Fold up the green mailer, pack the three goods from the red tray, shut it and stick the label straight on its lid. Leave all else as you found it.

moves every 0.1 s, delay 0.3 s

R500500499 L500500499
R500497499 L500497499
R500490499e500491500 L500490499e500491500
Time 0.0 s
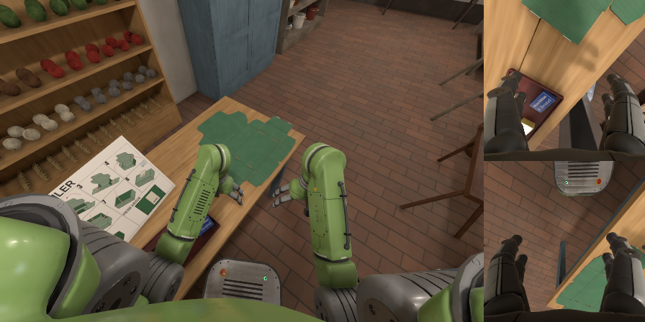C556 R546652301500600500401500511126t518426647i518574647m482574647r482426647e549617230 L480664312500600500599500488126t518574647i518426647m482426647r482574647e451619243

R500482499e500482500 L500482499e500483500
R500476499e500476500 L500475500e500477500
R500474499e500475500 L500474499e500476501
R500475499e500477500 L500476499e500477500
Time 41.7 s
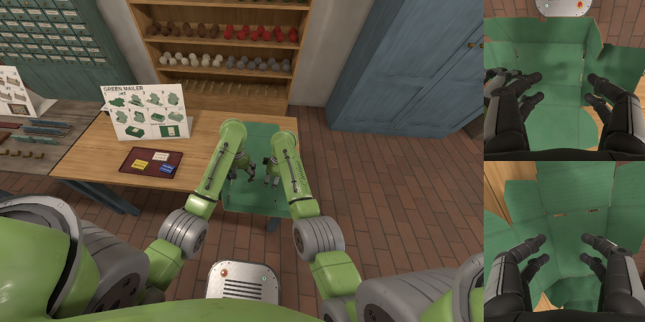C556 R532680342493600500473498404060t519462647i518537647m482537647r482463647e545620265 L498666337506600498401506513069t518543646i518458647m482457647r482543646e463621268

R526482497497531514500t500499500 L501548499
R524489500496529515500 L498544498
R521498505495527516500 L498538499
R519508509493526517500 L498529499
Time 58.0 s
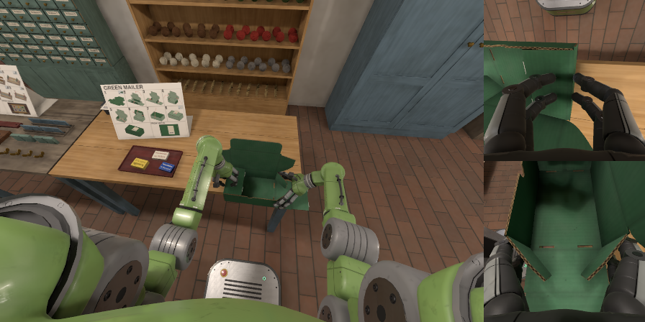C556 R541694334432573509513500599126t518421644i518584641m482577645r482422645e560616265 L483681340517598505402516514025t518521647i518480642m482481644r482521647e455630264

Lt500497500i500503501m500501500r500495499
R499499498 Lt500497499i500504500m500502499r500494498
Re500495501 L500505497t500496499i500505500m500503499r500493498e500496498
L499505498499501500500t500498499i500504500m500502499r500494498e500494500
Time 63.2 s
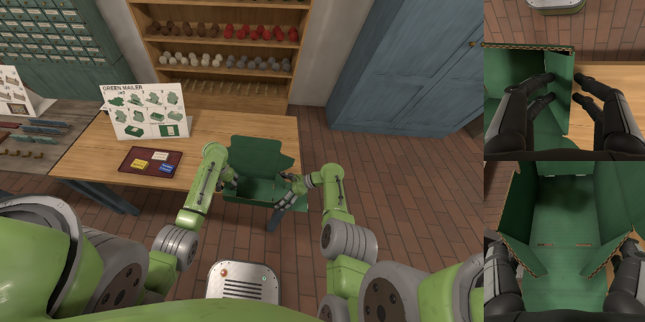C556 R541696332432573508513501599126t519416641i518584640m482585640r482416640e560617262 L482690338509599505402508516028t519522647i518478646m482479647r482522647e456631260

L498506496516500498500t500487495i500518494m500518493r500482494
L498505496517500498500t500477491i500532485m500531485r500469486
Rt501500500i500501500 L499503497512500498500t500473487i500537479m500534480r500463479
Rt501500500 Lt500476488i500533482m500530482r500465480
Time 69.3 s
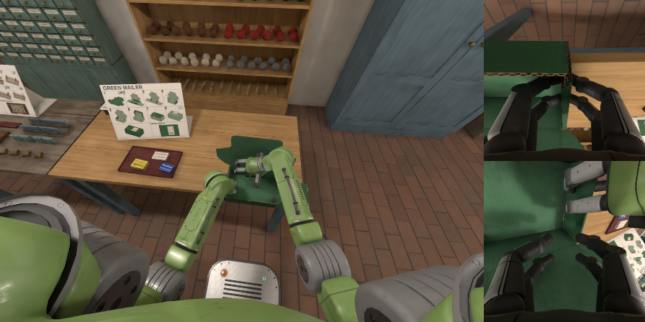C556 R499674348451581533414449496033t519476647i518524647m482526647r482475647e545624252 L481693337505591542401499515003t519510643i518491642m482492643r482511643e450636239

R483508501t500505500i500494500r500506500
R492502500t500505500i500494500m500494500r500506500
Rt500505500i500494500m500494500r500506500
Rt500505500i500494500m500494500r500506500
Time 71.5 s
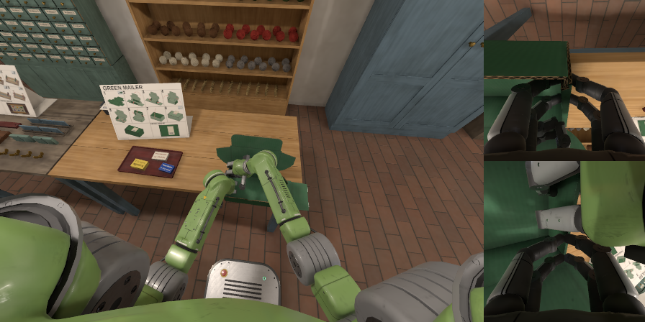C556 R487680350450580534414449495000t519494646i518507646m482506646r482493647e541626255 L481694337505591541401499515003t519510643i518491642m482492643r482511643e450636240

R505523495t500518489i500466481m500471481r500528481
Rt500524483i500455469m500462469r500537470
R503522495t500517489i500459475m500467476r500532477
Rt500509494i500467483m500476484r500523485
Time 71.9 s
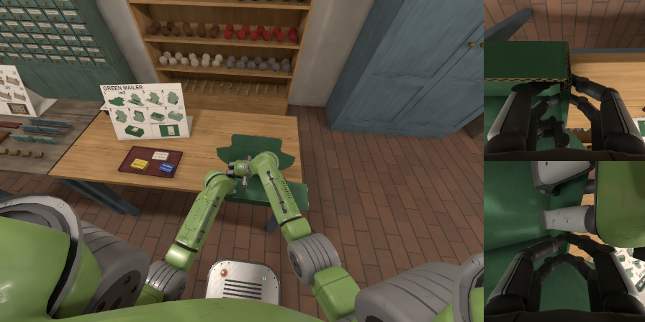C556 R488682351449579534415447495000t519497645i518511646m482505646r482494646e542627256 L481694338505591541401499515003t519510643i518491643m482491643r482511643e450636241

Rt500502498i500476490m500486491r500514492 Lt500486493m500527483
Rt500495502i500486497m500496498r500504498 Lt500489496i500516493m500522488r500474484
Rt500493503i500490499m500500499r500499500 Lt500496499i501507498m500513494r500482490
Lt500499500i501501500m500508496r500488493
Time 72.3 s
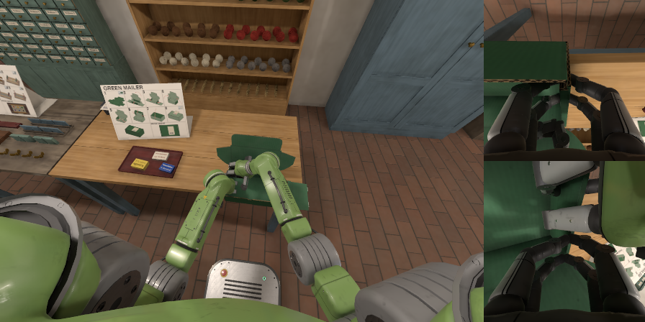C556 R488682351448578534416446495000t519502642i518511646m482504645r482495645e542627256 L481694338505591541401499515003t518510642i518490643m482491644r482510643e450636241

Rt500499500i500490497m500497498r500502498 Lt500502501i501498501m501504498r500493496
Rt500500499i500495498m500499499r500501499 Lt500504502i500497501m501501499r500496498
Rm500499500 Lt500505502i500496502m501499500r500499500
Rt500501500 Li500498500m500498500r500502501
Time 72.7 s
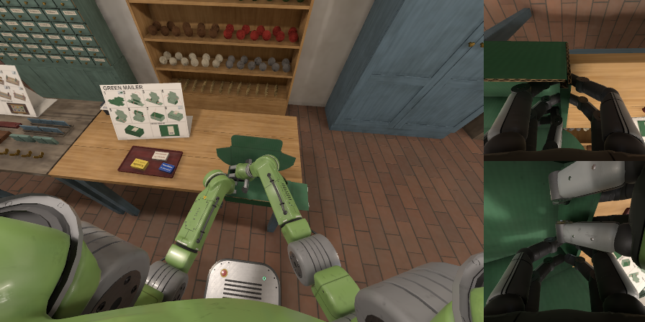C556 R489687349450580532414448496000t519494645i518507647m482506645r482493645e542628255 L481694338505591541401499515005t518510643i518489644m482490644r482511643e450636240

Ri500497499m500498500r500502500 Li500498500m500498500r500503501
Lt500498500i500501500m500501501r500499501
Lt500498500m500501501r500499501
Lt500499500i500500501
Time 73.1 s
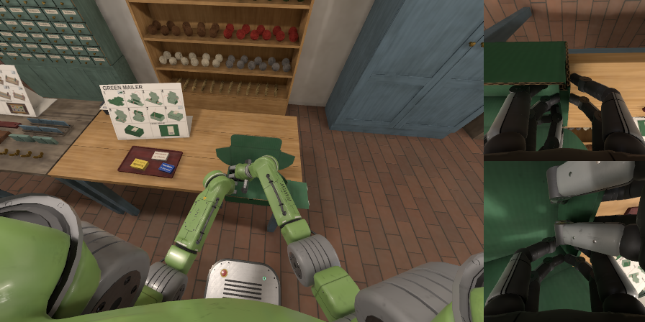C556 R489687349451580533414449496000t519493645i518505646m482507645r482492645e542628255 L481694337506591542401499515014t518515645i518485645m482489644r482513644e450636239

Rt500501500i500497499 Li500501500
Lt500499500r500498500
Ri500498499
hold
Rm500498500
Rr500502500 L500500498
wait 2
R498491499
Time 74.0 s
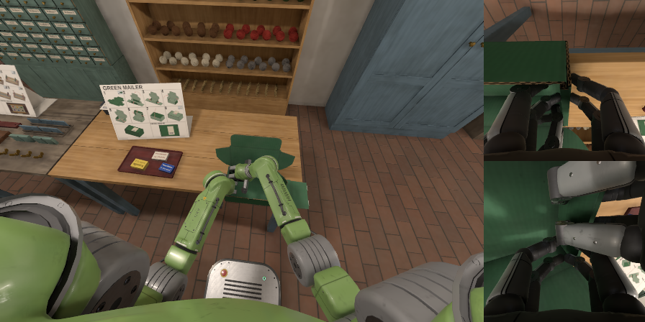C556 R489687349451580533414449496000t519493645i518506647m482506645r482492645e542628255 L481694337506591542401499515011t518513645i518486645m482489645r482514646e450636239

R496481500
R495477500m500497499r500503499
R496479500
R497486500i500497498
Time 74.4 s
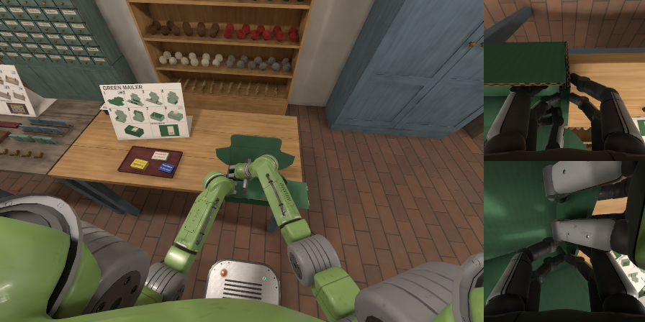C556 R488685349451580533414449496000t519493645i518507647m482506646r482492646e542627254 L481694337506591542401499515011t518513645i518486645m482489645r482514646e450636239

hold
hold
Ri500496499
hold
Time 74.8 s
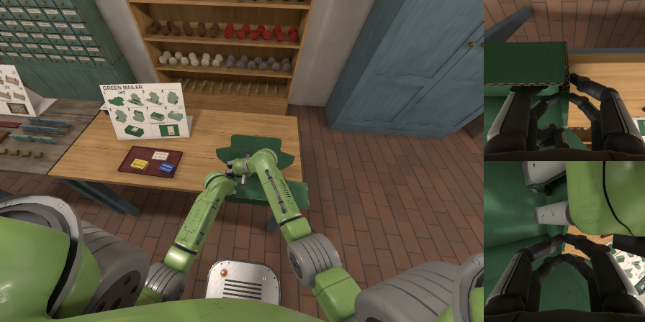C556 R487678349451581533414449496000t519493645i518507647m482506646r482493646e542625255 L481694337506591542401499515011t518513645i518486645m482489645r482514646e450636239

Rt500501500
Rm500497499r500503499
hold
hold
hold
hold
hold
hold
Rm500496499r500504499
Rt500502499
Ri500496498
Rt500502500
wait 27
Rt500501499
hold
hold
hold
hold
hold
hold
hold
Rm500497499
hold
hold
hold
hold
hold
hold
hold
hold
hold
hold
hold
hold
Rt500502500
hold
hold
hold
hold
hold
hold
hold
hold
hold
Rt500501499
hold
hold
Rm500496499
hold
hold
hold
hold
hold
hold
hold
hold
hold
hold
R520496495500495498500t500501500i500497499m500498499r500502499
R539492490500489497500t500488502i500510501m500511501r500490501 Lt500503501i500497501m500497501r500502500
R549488481501484494500t500470502i500529501m500530501r500471501 L501499499t500507501i500494501m500492501r500506500
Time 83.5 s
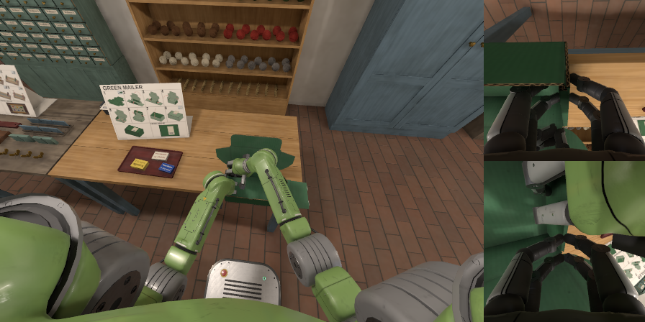C556 R487678349451581533414449496000t519493645i518506647m482506647r482493646e541625255 L481694337506591542401499515011t518513645i518486645m482489645r482514646e450636239

R551485475502479491500t500466500i500538500m500538500r500463500 Lt500508501i500492501m500490501r500508501
R549487475503475490500t500474499m500530499
R545492479505473491500m500516498
R539499487507472492500 L500497500499500500500t500501500
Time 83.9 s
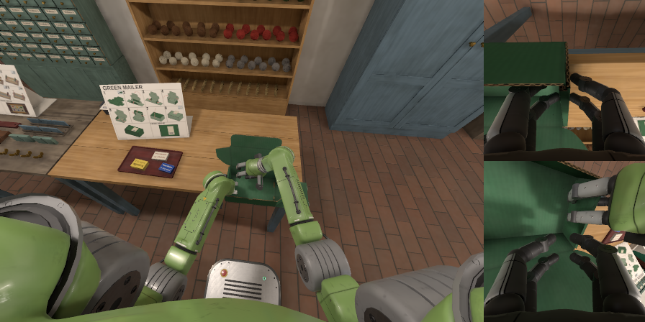C556 R503674343451583526413456479035t519473648i518523649m482523648r482476648e545624252 L481694337506591542401499515019t518518646i518483646m482484646r482517646e450636239

R534504494509471493500t500499500 L500493500497499501500t500503500i500497500m500497500r500503500
R531507497510470494500i500500499m500499500r500501500e503500505 L501483500493497501500t500503500i500497500m500497500r500504500e506498514
R530508497510470494500t500501500m500499500r500501500 L502474500489496502500r500503500
R530508497510470494500 L504468502485497502500t500507500i500493500m500493500r500507500
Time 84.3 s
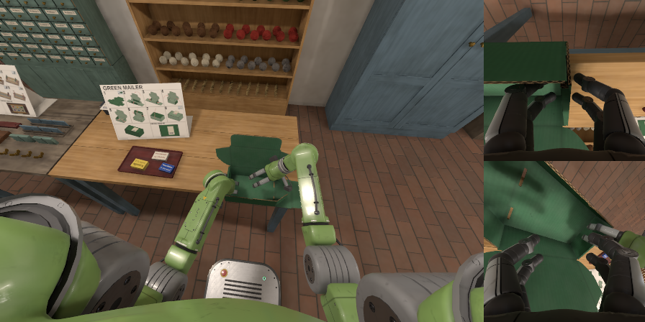C556 R521672336454587515424470443075t519454647i518545647m482546647r482455647e549623250 L482693337505591541401499515028t518522646i518478646m482478647r482521647e450636239

R531507497510470494500 L508468502483498502500t500509500i500491500m500491500r500509500
R531508497510472495500 L518475504483499502500
R532509497509475495500 L529485506484500502500
R535513496506482496500 L534500507487500502500
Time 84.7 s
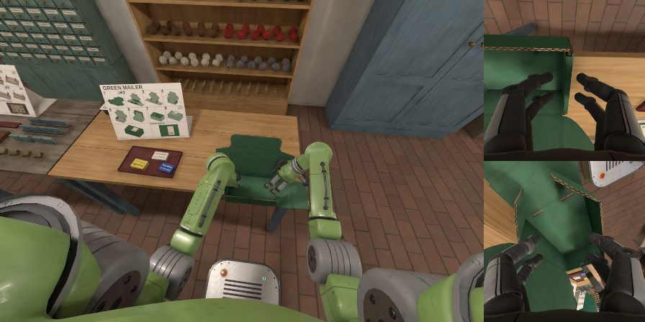C556 R535676335456589508456486411074t519455647i518545646m482545647r482455647e552623253 L483682337502597525401499511039t518528647i518473647m482473647r482527647e453633248

R536517496503489497500 L533516506490500501500
R527523496502495497500 L524532505
R516527497501499497500 L514541504
R505522497 L507539501500500499500
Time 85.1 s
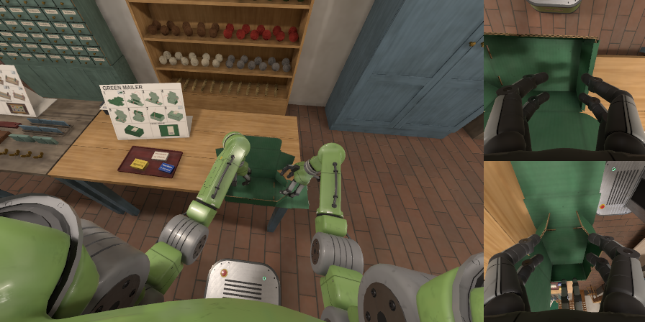C556 R549681334459591504487498401074t519455647i518545646m482545647r482455647e555625256 L495679339498600504401498511050t518533647i518467646m482467647r482533647e462625266

R499517497500501498500 L503532501
R497515497 L501525501
R494514498m500500504 L500519501
R482514499500500497500m500506505 L499513500
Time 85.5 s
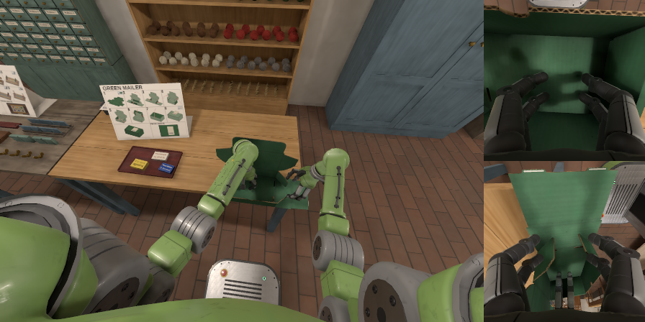C556 R556688334461592504489500401074t519455647i518545646m482545644r482455647e557628258 L501695341498600500401498511050t518533647i518467646m482467647r482533647e466627273

R471513499t500498500i500502500m500515505r500498500
R465513498501501497500t500496500i500504500m500527505r500496500 Li500498501m500498501r500499500
R463513497m500538505r500496500
R464513495500500497500m500548504r500496500
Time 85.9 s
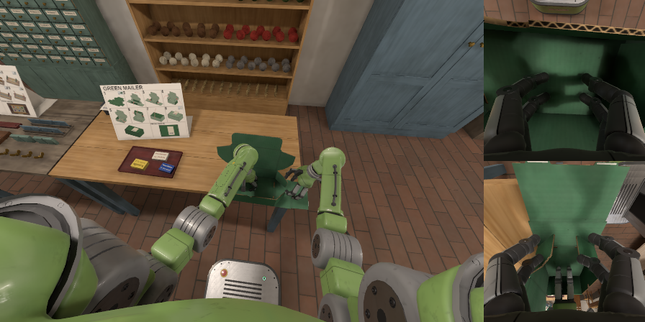C556 R553689336462592503490499401074t519455647i518545646m482525642r482455647e557628260 L501700342499600501401499511049t518533647i518468646m482468646r482534646e467629274

R466514494499499497500m500555503 Li500497502m500497502
R467515494m500558500r500495500 Lr500498501
R471501503501499498500m500527493
Rm500513494 Li500497502
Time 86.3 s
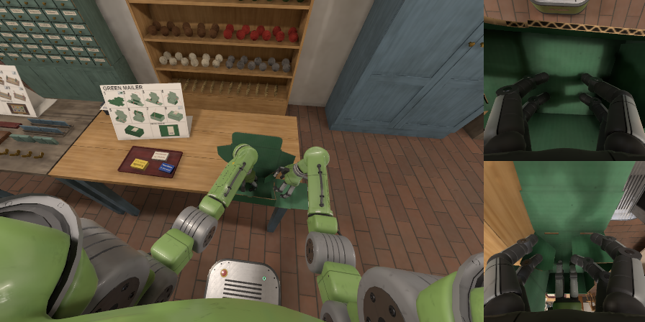C556 R540691336464593504488499401081t519451647i518548646m482538648r482453647e553629258 L502700342500600501401500511049t518533646i518468646m482468646r482534646e467629274

R498500499m500508496 Lm500497501
R515499497500501501500m500504497r500498499 Li500496501m500497501
R530498495m500501499 Lm500497501
R539497495500500502500m500496500 Li500497501
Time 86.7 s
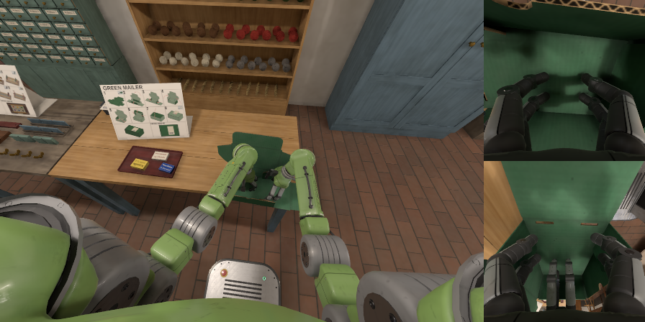C556 R532693336466594503489500401082t519451647i518549646m482565645r482451647e550630257 L502700342500600501401500511049t518533646i518468646m482468647r482533647e467629273

R543497495500501502500t500499500i500497500m500497501r500502500
R539497494498506504500t500505500i500491500m500487502r500509500
R532496492494511506500t500508500i500488500m500482502r500513500
R523495491490518508500i500488500m500484502r500512500 Li500496502r500500501
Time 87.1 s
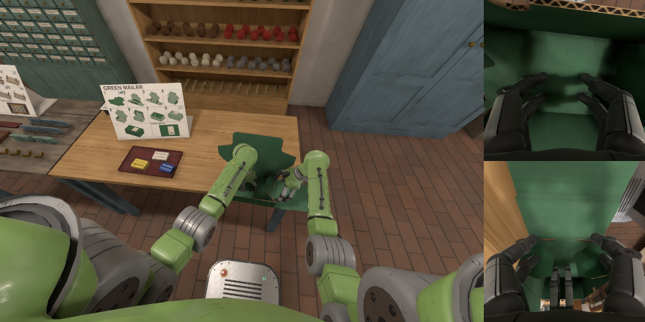C556 R545692335464593504489499401082t519451647i518549646m482565644r482449646e553630257 L502700342500600501401500511050t518533646i518467646m482467647r482532647e467629274

R517494490487523510500t500504500i500488500m500486501r500512500 Lr500501500
R514493488486525511500t500503500i500488500m500487500r500512500
R513493488486526511500t500504500i500488500m500488500r500512500
R512494488486526512500t500509500i500489500m500488500r500512500
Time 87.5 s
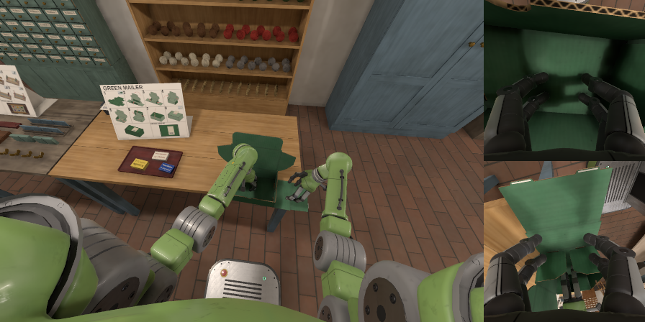C556 R558690331455589503469487406062t519458647i518536647m482548646r482462646e558628258 L501700342500600501401500511050t518533646i518467647m482467647r482532647e467629274

R513495489486525513500t500512500i500495500m500488500r500505500 L498508497500500502500
R513498488485524513500t500512500i500496500m500488500r500505500
R513502487484523514500t500512500m500488500r500503500 Li500495501m500496501
R513503487484522515500t500506498i500489497m500491498r500511497
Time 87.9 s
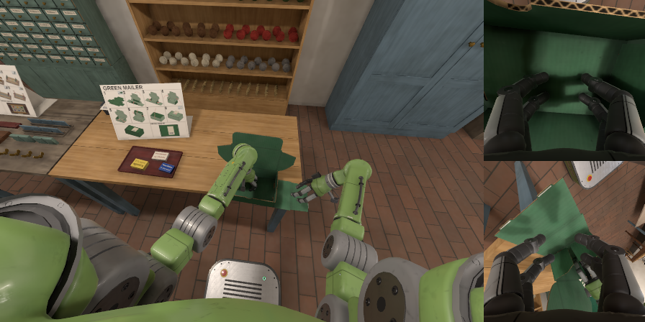C556 R563687326441580506441461429041t519466647i518522647m482533647r482476646e563625256 L502700342500600500401500511049t518533646i518468647m482467647r482533647e467629274

R513504487484522516500t500502500i500499500m500499500r500501500 Li500494501
R513505487484522516500t500503499i500497499m500496499r500502499
R513505486484521515500t500512496i500487494m500484494r500513495 Li500494502
R513505486485521515500t500501501i500503501m500499501r500498501
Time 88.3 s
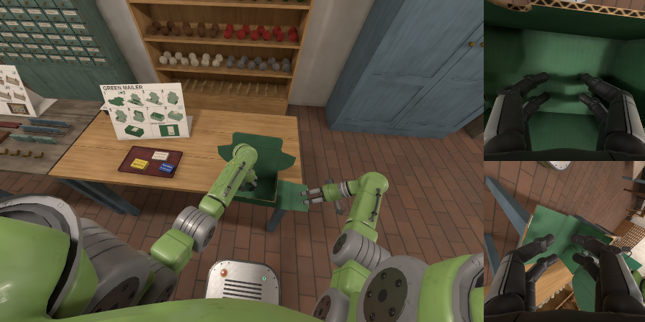C556 R569687320427568511434434464022t519478646i518516645m482520646r482483645e568622256 L502700342500600501401500511049t518533646i518468646m482468647r482533647e467629274

R513508487486520514500t500502500i500499500m500497500r500503500
R516514490489514510500t500495502i500510503m500508503r500491503 Li500493502m500495501
R518519493494508506500i500506502
R512514497497504502500
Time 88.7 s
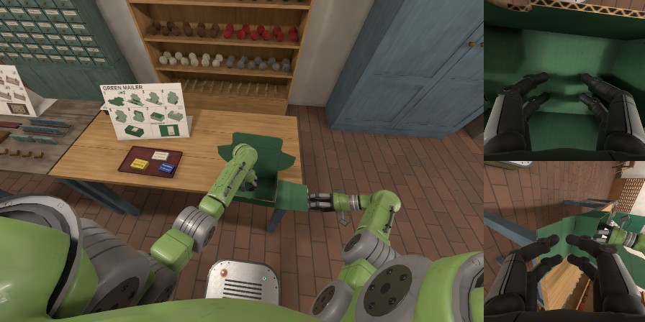C556 R574689315418553522446416502013t519484645i518513644m482514645r482487644e574621255 L501700342500600501401500511049t518533646i518468646m482468647r482533647e467629274

R504505499
hold
Li500492502
hold
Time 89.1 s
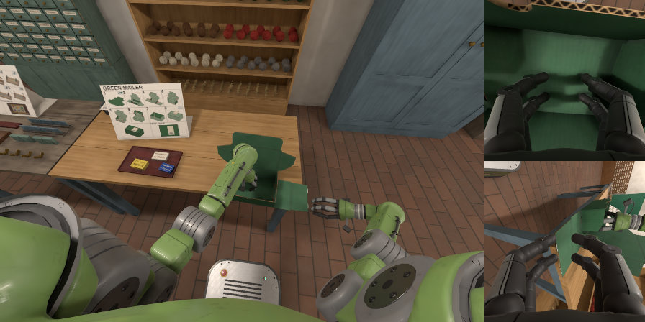C556 R580695313416548527455412515023t519481646i518519646m482519646r482481646e581623256 L501700342500600500401500511049t518533646i518468646m482468646r482533647e466629274

Lm500495501
R499500501
R499501501 Li500492502
hold
hold
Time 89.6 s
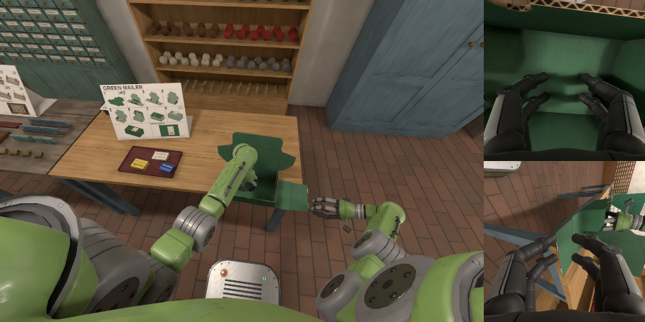C556 R580695313417548527454413516023t519480646i518519647m482520646r482480646e581623256 L501700342500600500401500511049t518533646i518468646m482467646r482533647e467629274

hold
R496506498500503500500e493507493 Li500491502m500494501
R492513496500506500500e487516488 Le501503499
R491516496500505500500
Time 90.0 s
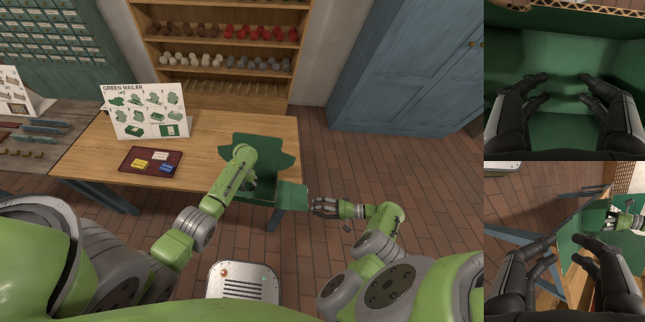C556 R580696313417548527454413516023t519480646i518519647m482520646r482480646e581623256 L501700342500600500401500511049t518533646i518468646m482467646r482533647e467629274

R490513498500503500500 Lr500501501
R485508501
R480503503
R478500504 Li500491502
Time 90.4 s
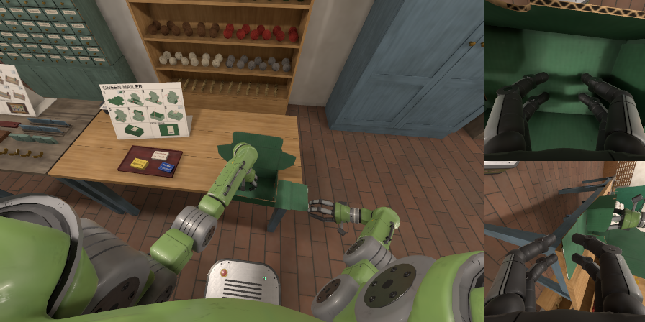C556 R578699312419548532455413518023t519480646i518519647m482520646r482480646e578627253 L501699342500600500401500511050t518533646i518467646m482467646r482533647e467628274

R478497504501499499500 Lr500502500
R484484502503495497500
R492470500506490494500
R496467499510487491500
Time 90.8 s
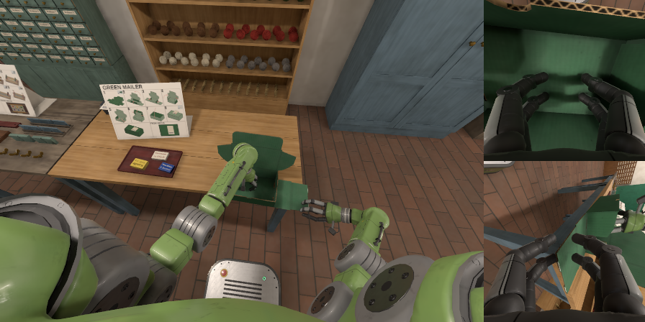C556 R570701313419549533455413519023t519480646i518519647m482520646r482480646e572628251 L501699342500600501401500511050t518533646i518467646m482467646r482532647e467628274

R496471500512486491500r500501500
R495472510508490494500 Lm500495501
R495471522502494496500r500503500
R492470527496498497500
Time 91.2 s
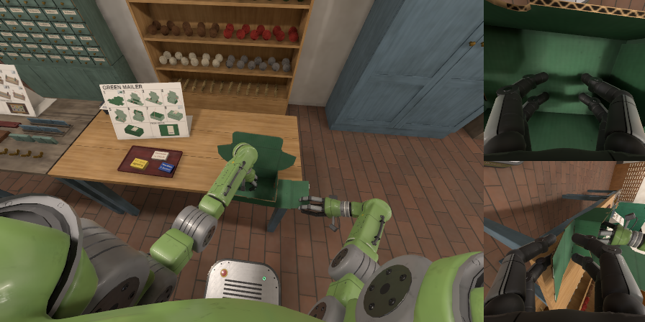C556 R566691313420554527446416505023t519480646i518519647m482520646r482479647e566625247 L501699342500600500401500511050t518533646i518467646m482467646r482533647e467628274

R488470527492500498500 Li500490502
R482472522489502498500r500503499
R476473517488503498500r500503499
R469477511491503499500r500503499e489493501 Le501501499
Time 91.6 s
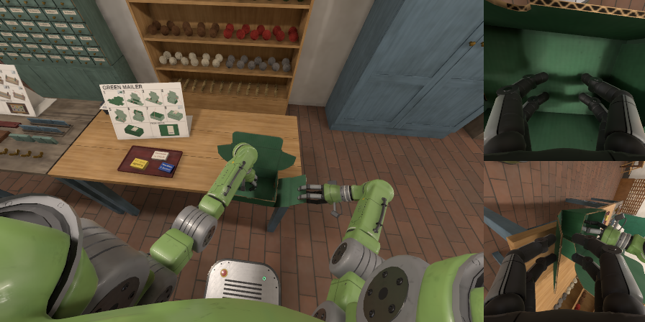C556 R562678322422560521439421497023t519480646i518519647m482520646r482479647e565620250 L501699342500600500401500511050t518533646i518467646m482467646r482533647e467628274

R465480508495501501500r500503499e487501496 Le501500499
R464485506499500503500r500503499
R466490506501500505500
R470495506502500510500
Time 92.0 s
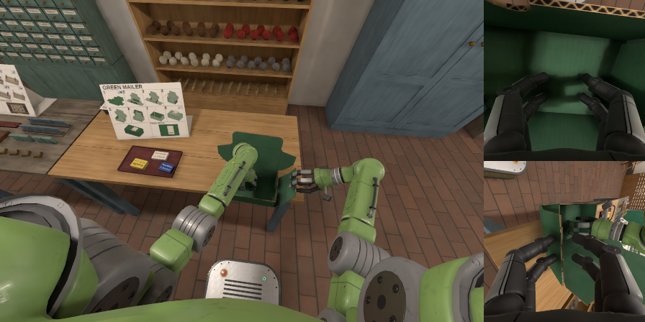C556 R551667328425564514437423511024t519480646i518519647m482520646r482480647e562615253 L501699342500600500401500511050t518533646i518467646m482467646r482533647e467628274

R475500505502500513500
R484509503502500512500 Lm500496501
R493516501502500508500r500501500
R502521499501500500500r500499501
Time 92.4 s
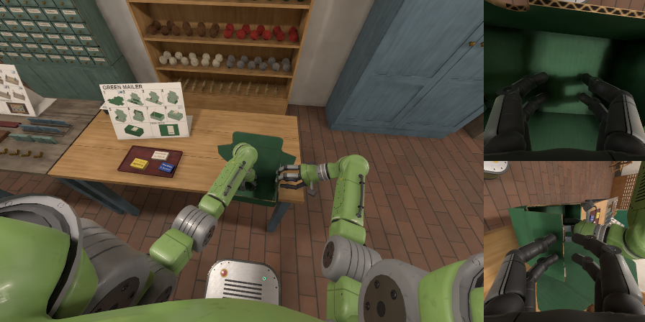C556 R537663331419556514445417510024t519480646i518519647m482520646r482482646e558616252 L502699342500600500401500511050t518533646i518467646m482466646r482533647e467628274

R507522498499500492500r500497501
R508519498497500486500r500497501
R507518498496500481500t500498501i500492498m500495499r500496501
R503515498496500479500i500487497m500498500r500494502
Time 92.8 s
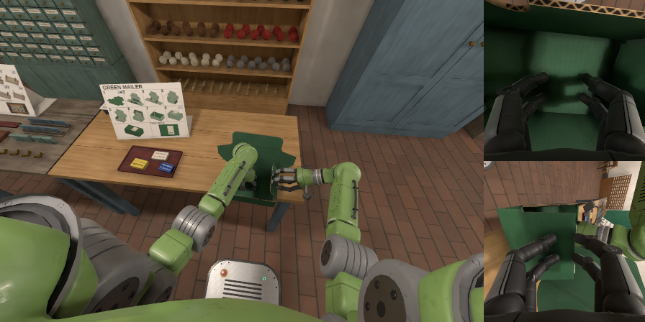C556 R535669331415551515450414509028t519481646i518524648m482522647r482484646e559619253 L501699342500600500401500511050t518533646i518467646m482466646r482533647e467628274

R501508500497501480500i500492498r500498501 Lm500497501
R499506500497501480500 Lm500497502
R498507500496500481500i500501500
R498511500497500484500
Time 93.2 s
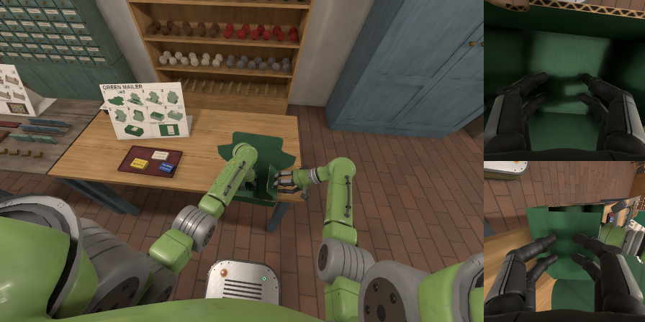C556 R538676331432572512429431513023t519480646i518519646m482520646r482480647e556620251 L501699342500600500401500511050t518533646i518467646m482466647r482534647e467628274

R498515500497500488500i500503501 Lr500499500
R497516500497500487500
R497516500496500484500m500498500
R497514500497500482500
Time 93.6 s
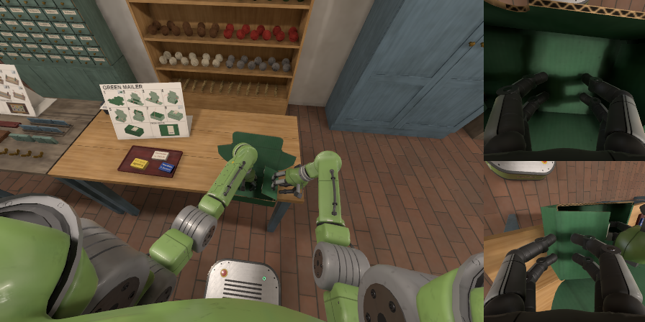C556 R538679331450586510415449515022t519480646i518518646m482520647r482480647e553619250 L502699342500600501401500511051t518533646i518466647m482466647r482534647e467628274

R497512500498500481500 Lm500497501
R497512499500501481500
R498512498503501483500
R499512497507501485500m500498499 Li500492502m500498500
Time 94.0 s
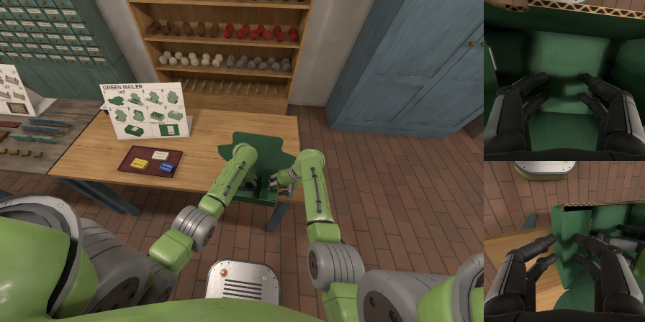C556 R538685331474596506405473517025t519480646i518521647m482520647r482480647e551620251 L502699342500600501401500511051t518533646i518466647m482466647r482533647e467628274

R500510496511501487500
R500508496514501490500i500497499
R501508496516500494500t500503500i500498499m500499500r500504499 L499508497m500499500
R501507496517500496500t500505500i500499499m500501500r500506499
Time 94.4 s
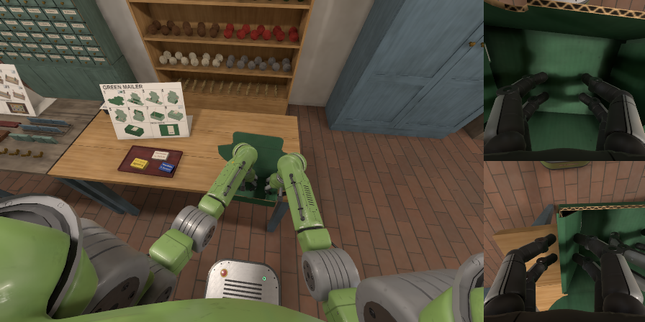C556 R537689331497599513402495518026t519480646i518521647m482520646r482480647e548622248 L502699342500600501401500511051t518533646i518466647m482466647r482533647e467628274

R501506496516500496500t500505500r500506500 Li500493501
R501504497510500498500t500505500i500500501r500505500
R502503498t500505500i500500501r500505500
R502502499501500500500t500501499i500498499r500502499 Lm500500501
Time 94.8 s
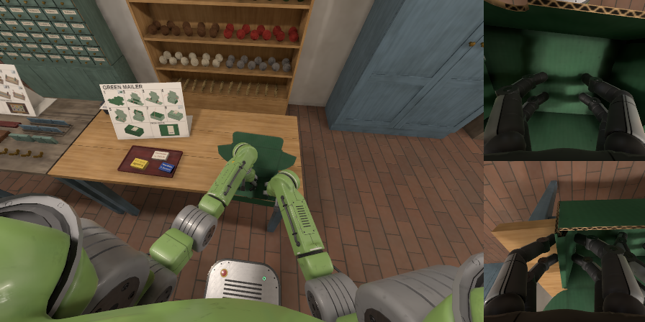C556 R537691330506593536402500518023t519484647i518522646m482520646r482484646e549626235 L502699342500600500401500511051t518533646i518466647m482466647r482533647e467628274

Rt500509496i500481493m500484495r500515493
Rt500519490i500466484m500470486r500528484 Li500493502
Rt500525486i500458478m500462479r500536477 Lr500499500
R501501499m500465480 Li500494502
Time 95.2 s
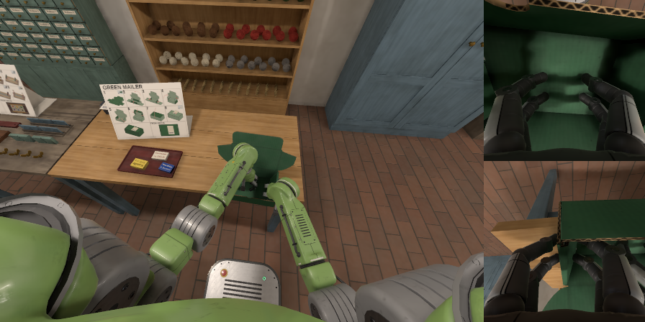C556 R537692330507591542402499518022t519487646i518525647m482521646r482488647e550627229 L502699342500600500401500511051t518533646i518466646m482466647r482533647e467628274

R501501499i500465481m500468482
Ri500477488m500473485
hold
hold
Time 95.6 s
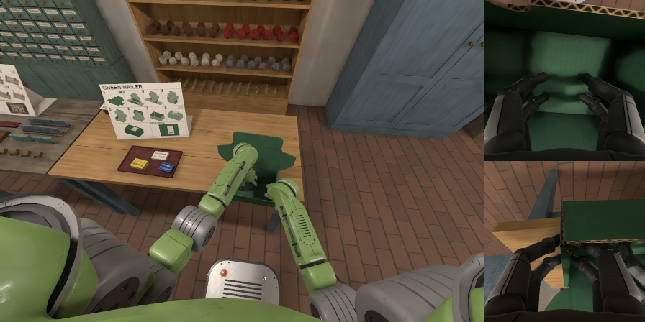C556 R538692330507591542402500518003t519492644i518511643m482511643r482492644e550627229 L501699342500600500401500511050t518533646i518467646m482467647r482533647e467628274

L499492497500500500500t500495500i500503501m500505500r500495500
L500476497501501497500i500505500
L503463498504503492500t500495500m500506500r500495500
L505463495506505487500t500495500i500507499m500506500r500495500
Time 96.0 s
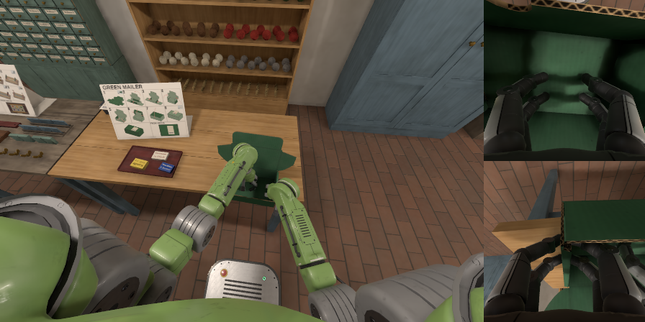C556 R538692330507591542402500518003t519493644i518512643m482512643r482493644e550627229 L501699342500600500401500511051t518533646i518466647m482467647r482533647e467628274

L509466495506506485500t500495500i500506500m500505500r500495500
L512470498506505484500t500495500i500505500m500506500r500495500
L518479501505504485500t500495500i500505500m500506500r500495500
L524487502504504487500t500495500i500505500m500506500r500495500
